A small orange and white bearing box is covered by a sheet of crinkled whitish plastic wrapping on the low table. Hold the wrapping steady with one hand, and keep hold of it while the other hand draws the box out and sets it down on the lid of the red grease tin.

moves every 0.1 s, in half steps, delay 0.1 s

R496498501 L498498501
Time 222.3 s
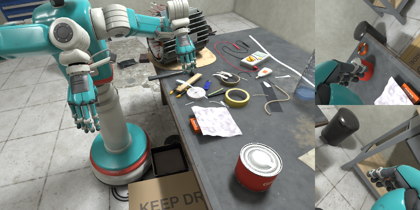C541 R459569322500600500519500402064t510492581i514569582m503570583r492570580l481569568e402534345 L511578382500600500481500598063t510508581i514431582m503430583r492430580l481431568e498570443

hold
Lr500507501l500501501
R499500503 Li501500500m501500500r500528496l501516505
Li502500500r501542478l504536497
Lm501500500r502534465l505541479
Lm501500500r501515471l503526470
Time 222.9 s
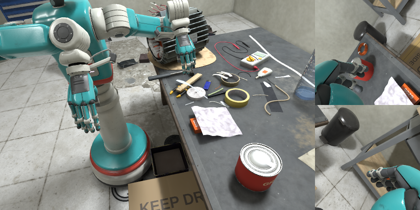C541 R459569322500600500519500402064t510492581i514569582m503570583r492570580l481569568e402534345 L511578382500600500481500598063t510508581i516431582m504430583r493471561l485467565e498570443

Lr500503486l501508475
Lr500500497l500500490
Lr500500498
Ll501500499
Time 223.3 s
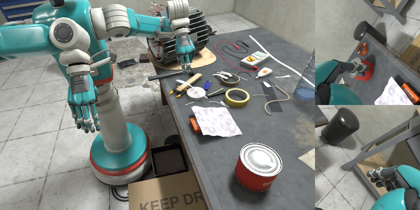C541 R459569322500600500519500402064t510492581i514569582m503570583r492570580l481569568e402534345 L511578382500600500481500598063t510508581i516431582m504430583r493474546l486475541e498570443

Rr500493501l500499501
Ri501500500m501500500r500472496l501484505 Lr500500499
Ri502500500r501461481l504464497 Lr500500499l500500499
Rm501500500r502466465l505459479 Lr500500499
Rm501500500r501484468l503474470 Lr500500499
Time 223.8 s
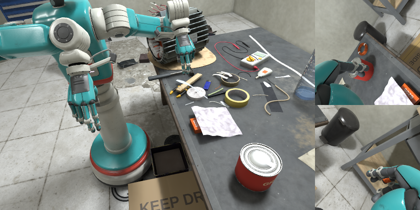C541 R459569322500600500519500402064t510492581i516569582m504570583r493527555l486527558e402534345 L511578382500600500481500598063t510508581i516431582m504430583r493474545l486475540e498570443

Rr501496482l501492476
Rl500501488
Rl500500497
Rr500500499l500500498
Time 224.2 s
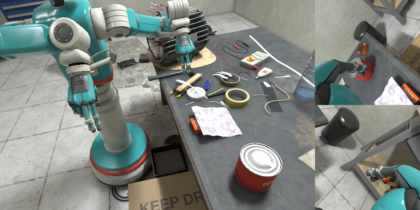C541 R459569322500600500519500402064t510492581i516569582m504570583r494526544l486526541e402534345 L511578382500600500481500598063t510508581i516431582m504430583r493474544l486475540e498570443

L495500498500504500500
L488504490503508501500
L482508481505514502500
L475510473508520504500
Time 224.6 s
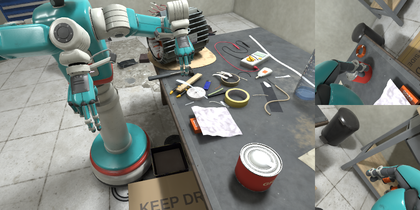C541 R459569322500600500519500402064t510492581i516569582m504570583r493526544l486525540e402534345 L509580379499600503488497599063t510508581i516431582m504430583r493474544l486475540e500569442

L467514470510526505500
L460520466513530506500
L453526466517534506500
L448532468522536507500
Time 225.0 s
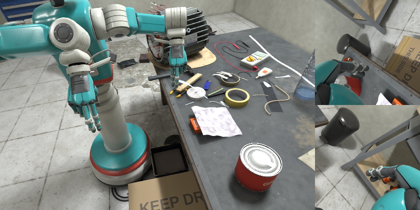C541 R459569322500600500519500402064t510492581i516569582m504570583r493526544l486525540e402534345 L500585372496599515511486598063t510508581i516431582m504430583r493474544l486475540e506564435

L445538472522536507500
L444542470514530510500e528474449
L447540466502518516500e519482454
L451538461491508521500e514486463
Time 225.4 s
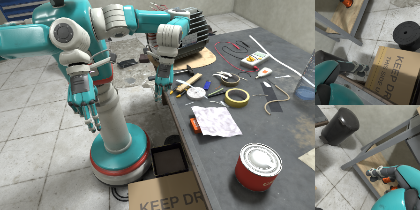C541 R459569322500600500519500402064t510492581i516569582m504570583r493526544l486525540e402534345 L491592366493597523529480593063t510508581i516431582m504430583r493474544l486475540e512559425

L457538459483500523500e511484466
L463538463481496522500e510480469
L469538469482494522500e507484472
L478536476484490519500e507480472
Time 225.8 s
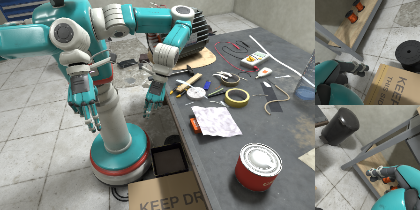C541 R459569322500600500519500402064t510492581i516569582m504570583r493526544l486525540e402534345 L482601356475596510529498596063t510508581i516431582m504430583r493474544l486475540e514556419

L491536486482486515500e506472476
L503536497481484513500e506470481
L512530504480484514500e505472485
L515520511478480517500
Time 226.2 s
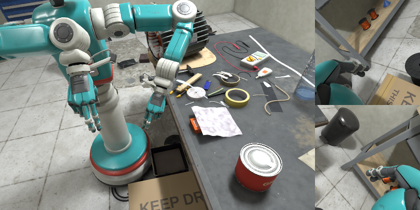C541 R459569322500600500519500402064t510492581i516569582m504570583r493526544l486525540e402533345 L482608354466594496520511597063t510508581i516431582m504430583r493474544l486475540e515551415

L513510519475476520500
L515502524474468521500
L523498532474462516500
L541496536477454507500
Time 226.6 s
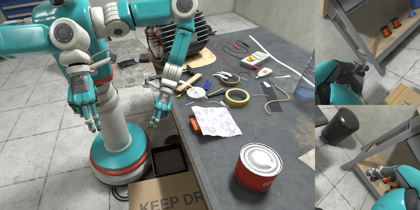C541 R459569322500600500519500402064t510492581i516569582m504570583r493526544l486525540e402533345 L488610358459585468492531595063t510508581i516431582m504430583r493474544l486475540e515544413

L558496542480450497500
L571494548483448489500e496490518
L580490555484446480500e495496538
L581486562488446474500e494492536
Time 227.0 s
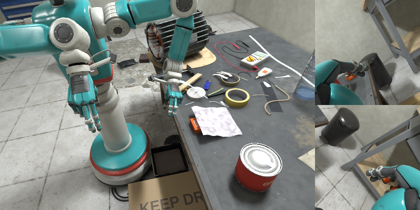C541 R459569322500600500519500402064t510492581i516569582m504570583r493526544l486525540e402533345 L502609366479583448465543583063t510508581i516431582m504430583r493474544l486475540e514540416

L578482567493450470500e494486519
L573478569496454467500e495484510
L564476570496458467500e496486512
L554474565499464468500e496490512
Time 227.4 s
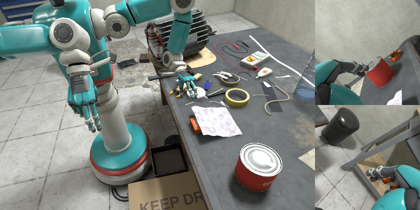C541 R459569322500600500519500402064t510492581i516569582m504570583r493526544l486525540e402534345 L519605380516581444450556566063t510508581i516431582m504430583r493474544l486475540e513537420

L543474559500470472500e496490508
L533476549502474476500e496492508
L523482538501480480500
L514486527501488487500
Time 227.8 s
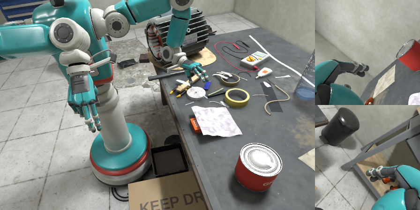C541 R459569322500600500519500402064t510492581i516569582m504570583r493526544l486525540e402534345 L527600392542576450449565557063t510508581i516431582m504430583r493474544l486475540e512535421

L506492515502494493500
hold
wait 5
L497498503
hold
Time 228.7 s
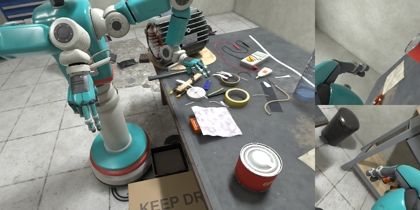C541 R459569322500600500519500402064t510492581i516569582m504570583r493526544l486525540e402534345 L528599393544576451450565556063t510508581i516431582m504430583r493474544l486475540e512535421

hold
L498498501
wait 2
R504508511507496497500
R515526529521488492500
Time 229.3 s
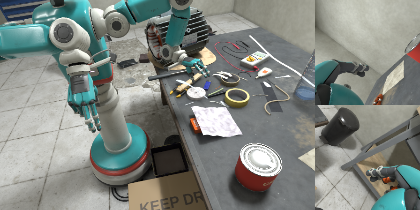C541 R460570323501600504521504402064t510492581i516569582m504570583r493526544l486525540e402534345 L528599393544576451450565556063t510508581i516431582m504430583r493474544l486475540e512535421

R528546553537478486500e507524497
R540558579556472477500e507532495
R550558605573470466500e509544495
R558548626586472455500e511552496
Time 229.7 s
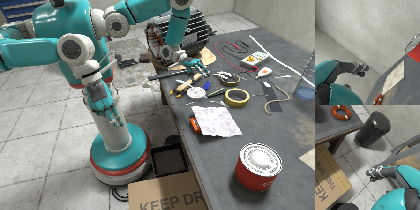C541 R468580339512591540540532414064t510492581i516569582m504570583r493526544l486525540e403541344 L528599393544576451450565556063t510508581i516431582m504430583r493474544l486475540e512535421

R564528636597480445500e510562498
R566500631605496437500e510572503
R564472608608514436500e509576507
R561458571610534440500e507578512
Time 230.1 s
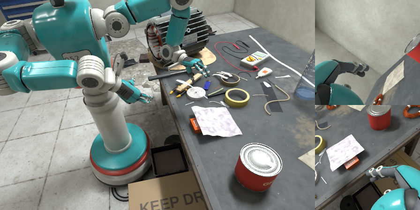C541 R485579368541520589566560456064t510492581i516569582m504570583r493526544l486525540e404554344 L528599393544576451450565556063t510508581i516431582m504430583r493474544l486475540e512535421

R556464530608554451500e507580519
R546484491601568469500e505576524
R534516466594576488500
R520550456584576509500e503564531
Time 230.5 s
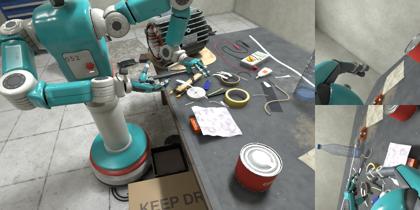C541 R494576366572460557563571470064t510492581i516569582m504570583r493526544l486525540e405569349 L528599393544576451450565556063t510508581i516431582m504430583r493474544l486475540e512535421

R508574463575568523500e503556531
R495588476562558535500e502546529
R486590492551546539500e503538526
R482578504539532537500e501528521
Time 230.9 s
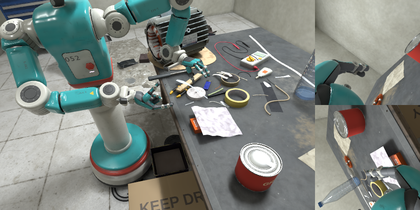C541 R495595359595468498532594489064t510492581i516569582m504570583r493526544l486525540e405579355 L528599393544576451450565556063t510508581i516431582m504430583r493474544l486475540e512535421

R484558508528520528500e502518516
R488534507517510517500
hold
R498502501501502502500
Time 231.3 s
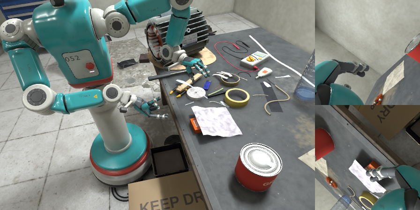C541 R493602360597479489521598498064t510492581i516569582m504570583r493526544l486525540e405582357 L528599393544576451450565556063t510508581i516431582m504430583r493474544l486475540e512535421

R498498501
hold
hold
R498502501 L498502501
R498514501e507506491 L498514501e500516496
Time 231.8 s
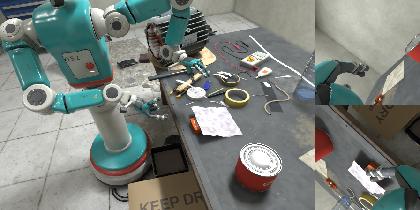C541 R493602359597479488520598497064t510492581i516569582m504570583r493526544l486525540e405582357 L528599393544576451450565556063t510508581i516431582m504430583r493474544l486475540e512535421

R499532503502500499500e509518484 L498530501e501532491
R498546501e509530484 L498544501e502546489
R498554501e508536488 L498554501e505556490
R499550503e507538491 L499552503500500500500e505554490
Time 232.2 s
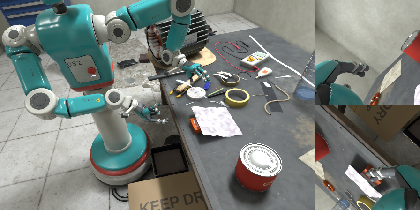C541 R493612359597479488521598498064t510492581i516569582m504570583r493526544l486525540e406588354 L528608393544576451449565556063t510508581i516431582m504430583r493474544l486475540e513544420

R499542503e507538489 L499542503e502546489
R498540501e506538487 L496540501e502544489
R498542501e506538487 L496542501e501546487
R498540501e506536487 L499540503e501544487
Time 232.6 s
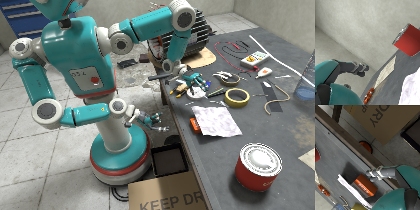C541 R493620359597479488521598498064t510492581i516569582m504570583r493526544l486525540e407596352 L528617393544576452449565556063t510508581i516431582m504430583r493474544l486475540e514554417

R498530501e507532485 L499532503e501536487
R498516501498500501500e507518485 L498518501e500524489
Re505504492
hold
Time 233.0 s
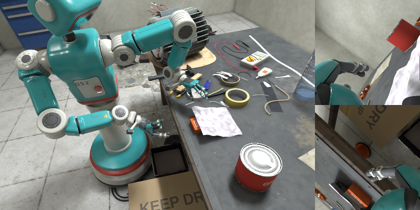C541 R493626359597480488520598498064t510492581i516569582m504570583r493526544l486525540e408601349 L528623393544576452449565556063t510508581i516431582m504430583r493474544l486475540e514559415

hold
hold
hold
L503518497500498500500t500493501i500507501m500505500l500499499
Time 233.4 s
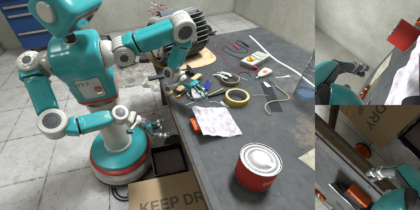C541 R493626359597480488520598498064t510492581i516569582m504570583r493526544l486525540e408601349 L528623393544576452449565556063t510508581i516431582m504430583r493474544l486475540e514559415

L508536493498496501500
L510544492497494499500t500494500i500506500m500505500
L510540492t500496500i500504500m500505500
L513530489t500495500i500504500m500505500
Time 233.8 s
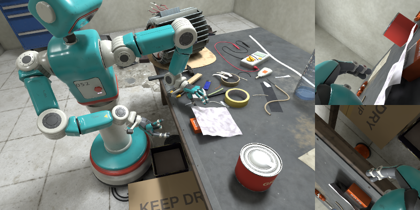C541 R493626359597480488520598498064t510492581i516569582m504570583r493526544l486525540e408601349 L530632391546575452448566554051t510500582i516439583m504437583r493474544l486474539e515567416

L515518484500498500500t500495500i500505500m500505500
L513508484t500495500m500505500
L512504487t500495500i500504500m500505500
L508502493t500495500i500505500m500505500
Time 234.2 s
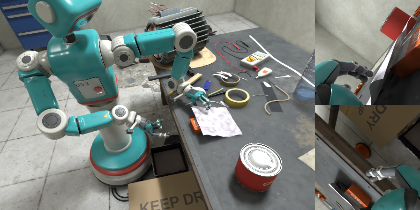C541 R493626359597480488520598498064t510492581i516569582m504570583r493526544l486525540e408601349 L533633388546575453447566554039t510493582i516444583m504443583r493474544l486474539e515569416

Lt500496500m500505500
Lt500496500i500505500m500505500
L498496501t500496500i500505500m500505500
Lt500496500i500505500m500505500
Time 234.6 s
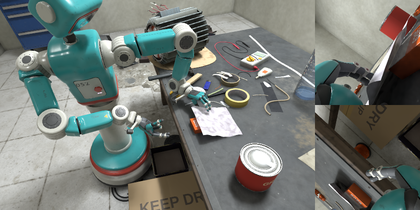C541 R493626359597480488520598498064t510492581i516569582m504570583r493526544l486525540e408601349 L534633387546575453447566554027t510487582i516451583m504450583r493474544l486474539e515569416

L498496501t500496500i500506500m500505500
Lt500496500i500506500m500505500
Lt500496500i500506500m500505500
L499496503499500498500t500496500i500506500m500505500
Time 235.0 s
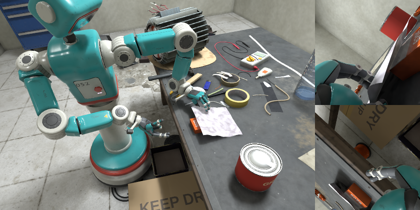C541 R493626359597480488520598498064t510492581i516569582m504570583r493526544l486525540e408601349 L534633387546575453447566554017t510483582i516457583m504455583r493474544l486474539e515569416

Lt500496500i500506500m500505500
L499494503t500496500m500505500
L496492501497500499500t500495500m500505500
L496488501496500495500t500498499i500502499m500501499
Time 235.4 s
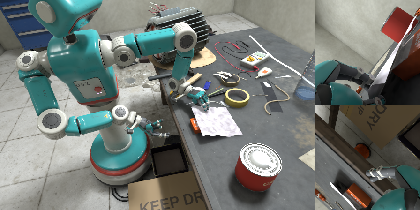C541 R493626359597480488520598498064t510492581i516569582m504570583r493526544l486525540e408601349 L534632388547574452448567553007t510478582i516463583m504461583r493474544l486474539e515568416

L497484503495500493500t500493497i499506498m500504498r500500499
L497482503494500496500t500498500i500499500m500501500
L497484503495500498500
Lt500501500i499500500
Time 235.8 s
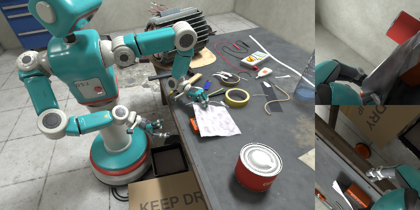C541 R493626359597480488520598498064t510492581i516569582m504570583r493526544l486525540e408601349 L533629388549571449450570551002t510475582i516464583m504463582r493474543l486474539e515567416

L498496501499500498500t500501500i500499500
hold
Lt500500501
Lt500500501
hold
Lt500496500i500504500m500505500
Lt500495500
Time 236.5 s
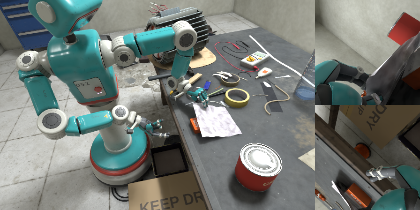C541 R493626359597480488520598498064t510492581i516569582m504570583r493526544l486525540e408601349 L533629388549571449451571550003t510476582i516463583m504463583r493474543l486474539e515567416

Lt500494500i500505500m500505500
Lt500494500i500505499m500506500
Lt500494499i500505499
Lt500493498i499504499m499503498
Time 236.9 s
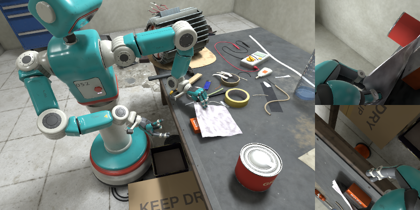C541 R493626359597480488520598498064t510492581i516569582m504570583r493526544l486525540e408601349 L533629388549571449451571550000t510473583i517467583m505468585r493474543l486474539e515567416

Lt500489497m499504497
Li498503499m499505497r500500499l500500499
hold
Lr500500498
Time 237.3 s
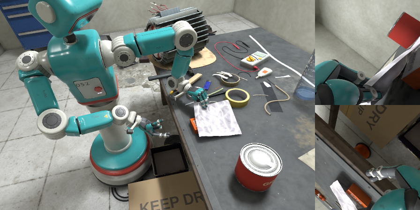C541 R493626359597480488520598498064t510492581i516569582m504570583r493526544l486525540e408601349 L533629388549571449451571550000t510472583i516467583m505468584r493474543l486474538e515567416

hold
hold
Ll501500499
hold
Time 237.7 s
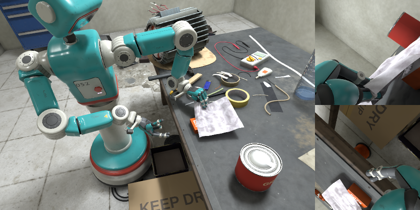C541 R493626359597480488520598498064t510492581i516569582m504570583r493526544l486525540e408601349 L533629388549571449451571550000t510472583i516467583m505468584r493474541l486474538e515567416

hold
hold
hold
R497504499t500505501i500496501m500495500 L496498501497510499500
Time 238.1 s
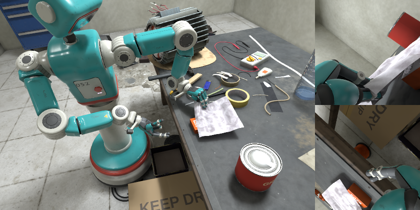C541 R493626359597480488520598498064t510492581i516569582m504570583r493526544l486525540e408601349 L533629388549570449451571551000t510472583i516467583m505468584r493474541l486474537e515567416

R495508498t500507501i500493501m500489500 L496496500495518498500
R494510496e493514505 L493496494495526498500
R496510495t500505500i500496500m500495500e492518507 L494496489495532498500
R496510495t500504500i500497500m500498500e495516508 L494496483493534498500
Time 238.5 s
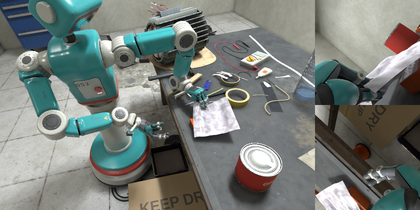C541 R492628358597480488520598498051t510500582i516562583m504560583r493526544l486525540e407603350 L532628386539568437463574557000t510472583i516467583m505468584r493474541l486474537e515568416

R497510497i500497500e495512508 L494494479492536496500
R496510495t500512500i499495500m500493499l501501499e495510508 L495494474492536496500
R496510495t500501500i500498500m500499500l501500500e494512507 L498496471493536498500
R496510495t501518498i499492500m500492499r500500499l500500499 L498496467493536498500
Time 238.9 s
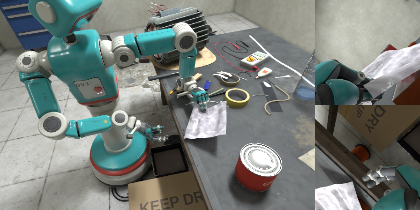C541 R492630357597480488520598498040t510507583i515558583m504556582r493526544l486526539e406606352 L531628380522564426479577560000t510472583i516467583m505468584r493474541l486474537e515569416

R494510496t500496500i500501500m500503501r500501500l500500501 L499494462492534496500
R494510496499498498500r500501500l500501500 L499494458492534496500
R496510495m500505500r500500501l500500501e495512510 L500496455492534496500
R497510497l500500499e496514512 L500496460495528498500
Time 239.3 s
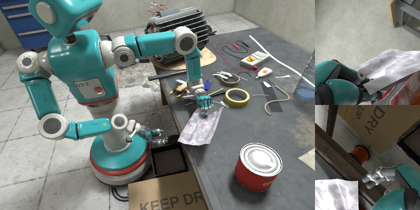C541 R491633356597479489521598498044t510504583i515558583m504558583r494527544l486526540e404608353 L531627370504559419496581559000t510472583i516468583m505468584r493474541l486474537e515573415

R496510495l500499500e497512510 L500496466495524498500
R496510495e498508507 L500496472496518500500
R496508495e498508507 L501496480497512499500
R496506500e500504506 L498496490499506498500
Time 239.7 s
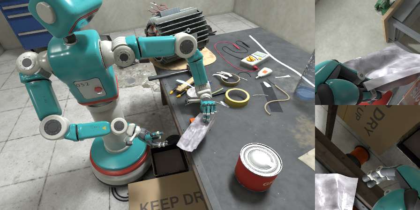C541 R491635355597479489521598498045t510504583i515559583m504558582r494526544l486525540e403610355 L531626365495557418503582557000t509472583i516468583m505468584r493474541l486474537e515576415

Rl500501500
hold
R498498501
hold
Lr500499500
Lt501493498i499502499m499503498
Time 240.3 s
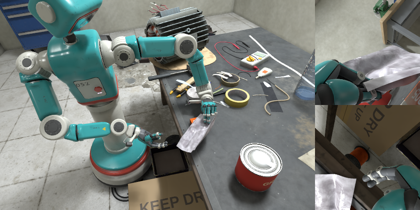C541 R491635355597479489521598498045t510504583i515559583m504558582r494526544l486526540e403610355 L531626365495557418504582557000t509472583i516468583m505468584r493474541l486474537e515576415

L498500501t500498499i500498500m500499499r500500501l500500501
L498502501498502501500t501503499i500495500m500495499r500501502
Lt501505499i500493500m500494499
L498500501500500500500t501505499i500492500m500494499l500500501
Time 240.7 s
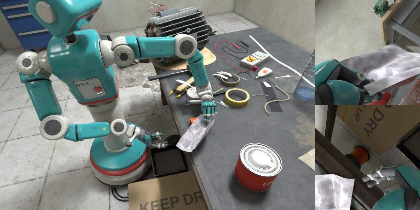C541 R491635355597479489521598498045t510504583i515559583m504558582r494526544l486526540e403610355 L531627365494557418504582557000t510474582i516465584m504464583r493474543l486474538e515577415

L498500501i500495499m500497500l500500501
Lt500501500i500498500m500499500r500499501
L499500503i500501500
hold
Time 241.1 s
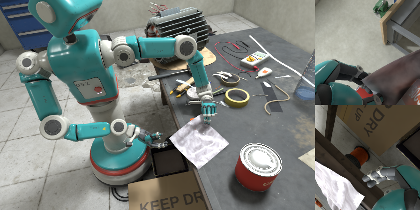C541 R491635355597479489521598498045t510504583i515559583m504558582r494526544l486526540e403610355 L531627365494557418504582557007t510477582i516460583m504461583r493474543l486474539e515577415

hold
hold
hold
R506504517t500503499i500497499m500495500
R514510531e516522530
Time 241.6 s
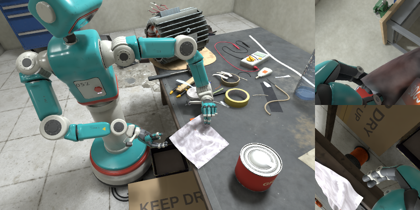C541 R492636357597479489521598498042t510505582i515557583m504556582r494526544l486526540e404611356 L531627365494557418504582557005t510477582i516462583m504461583r493473544l486474539e515577415

R524508525t500504500i500496500m500495500e523520534
R531504508t500505500i500495500m500495500e531506527
R533500498t500505500i500495500m500495500
R531500497t500505500i500495500m500495500
